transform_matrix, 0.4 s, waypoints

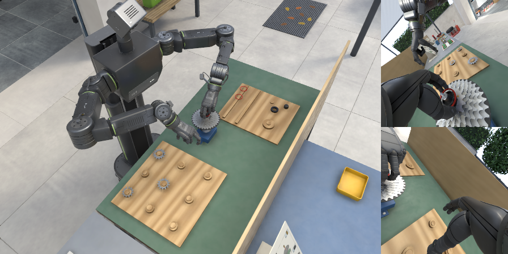R 505 -93 210, 0 1 -100, 90 44 1, 75, tips 13 -4 105, 20 83 105, 5 84 106, -8 34 56, -18 33 49. L 439 96 167, 2 -13 -99, -32 94 -13, 37, tips 13 -13 105, 20 -64 105, 5 -63 105, -9 -34 51, -18 -33 46. Base. Camera 1067 -626 1259, -45 44 -78, 74 67 -4
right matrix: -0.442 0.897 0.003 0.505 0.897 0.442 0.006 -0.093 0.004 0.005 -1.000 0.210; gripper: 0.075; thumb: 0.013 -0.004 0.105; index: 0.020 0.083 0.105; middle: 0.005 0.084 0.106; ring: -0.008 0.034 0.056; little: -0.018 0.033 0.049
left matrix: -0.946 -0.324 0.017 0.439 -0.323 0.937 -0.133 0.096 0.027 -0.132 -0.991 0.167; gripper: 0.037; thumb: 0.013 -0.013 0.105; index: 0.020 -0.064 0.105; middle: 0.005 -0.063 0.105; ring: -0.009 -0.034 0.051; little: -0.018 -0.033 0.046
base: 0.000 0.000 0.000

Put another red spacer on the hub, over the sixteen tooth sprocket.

right thumb: 0.013 -0.005 0.105; middle: 0.005 0.083 0.105
left matrix: -0.943 -0.331 -0.024 0.440 -0.331 0.944 -0.012 0.096 0.026 -0.004 -1.000 0.165; gripper: 0.023; thumb: 0.014 -0.018 0.104; index: 0.020 -0.062 0.105; middle: 0.005 -0.060 0.105; little: -0.018 -0.033 0.047
